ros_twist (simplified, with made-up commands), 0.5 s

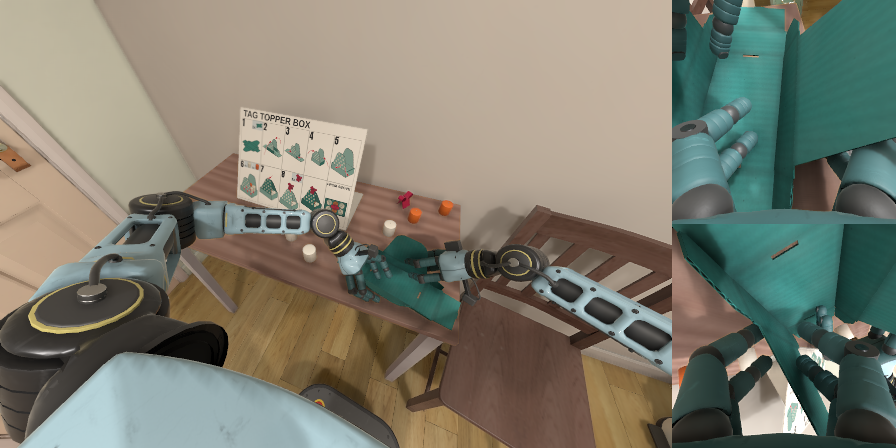R 492 -6 62, 8 71 -70, -85 42 33, 26, tips 19 -22 131, 19 20 131, -19 20 131, -19 -20 131. L 411 68 28, -4 -73 -69, -100 7 -1, 60, tips 19 38 131, 19 -37 131, -19 -35 130, -19 38 131. Base. Head 27 48. Camera 122 37 569, 59 31 -74, 46 -89 0

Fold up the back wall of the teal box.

right_twist: {linear: {x: -0.052, y: -0.001, z: -0.022}, angular: {x: -0.20, y: -0.41, z: 0.46}}
right_gripper: {position: 0.024}
right_thumb: {thumb_x: 0.000, thumb_y: 0.002, thumb_z: 0.001}
right_index: {index_x: 0.000, index_y: 0.000, index_z: 0.000}
right_middle: {middle_x: 0.000, middle_y: 0.000, middle_z: 0.000}
right_ring: {ring_x: 0.000, ring_y: 0.000, ring_z: 0.000}
left_twist: {linear: {x: 0.000, y: 0.000, z: 0.000}, angular: {x: 0.00, y: 0.00, z: 0.00}}
left_gripper: {position: 0.060}
left_thumb: {thumb_x: 0.000, thumb_y: 0.000, thumb_z: 0.000}
left_index: {index_x: 0.000, index_y: 0.000, index_z: 0.000}
left_middle: {middle_x: 0.000, middle_y: -0.009, middle_z: 0.002}
left_ring: {ring_x: 0.000, ring_y: 0.000, ring_z: 0.000}
cmd_vel: {linear: {x: 0.000, y: 0.000}, angular: {z: 0.000}}
head: {pan: 0.00, tilt: 0.00}
